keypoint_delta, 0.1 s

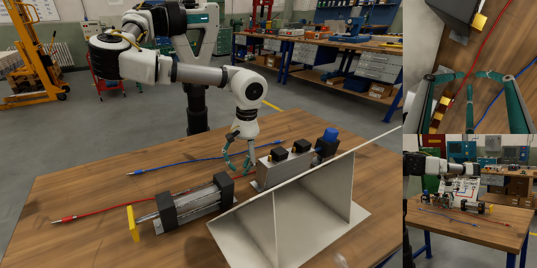R 120 463 503, 0 100 0, -32 0 95, 32, tips 0 -22 200, 20 11 199, -20 11 199. Base. Camera 496, -2 53 85, 100 4 0

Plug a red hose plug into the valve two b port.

R499518505498500503501500494t500500500i500500500m500500500
